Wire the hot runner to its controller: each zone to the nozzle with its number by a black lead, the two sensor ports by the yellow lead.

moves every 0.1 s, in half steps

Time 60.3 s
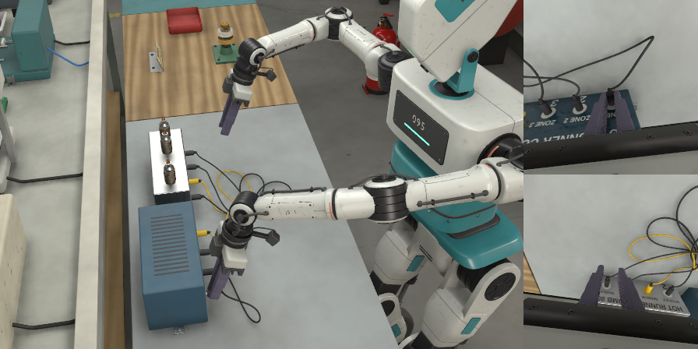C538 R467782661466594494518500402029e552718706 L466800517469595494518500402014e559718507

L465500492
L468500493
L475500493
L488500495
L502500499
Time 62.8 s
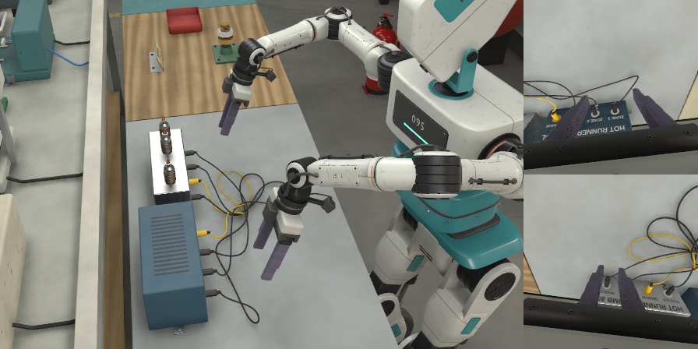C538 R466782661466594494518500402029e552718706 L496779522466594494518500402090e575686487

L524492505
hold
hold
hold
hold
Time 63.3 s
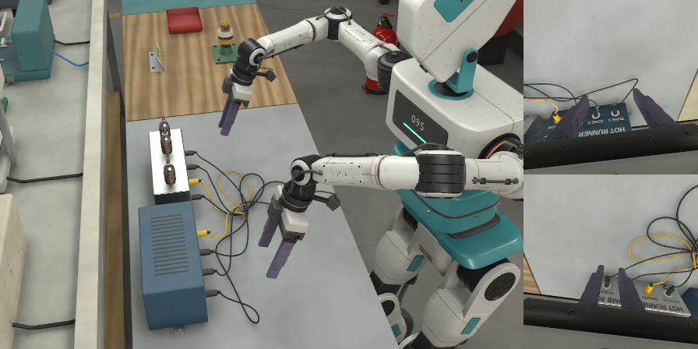C538 R466782661466594494518500402029e552718706 L498778523467594494518500402090e576685486

hold
hold
hold
hold
hold
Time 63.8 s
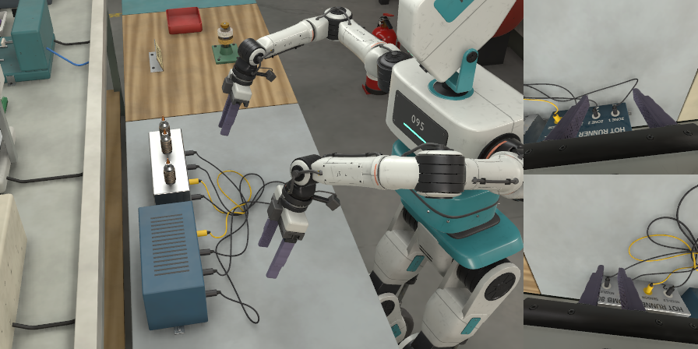C538 R466782661466594494518500402029e552718706 L498778523467594494518500402090e576685486

done
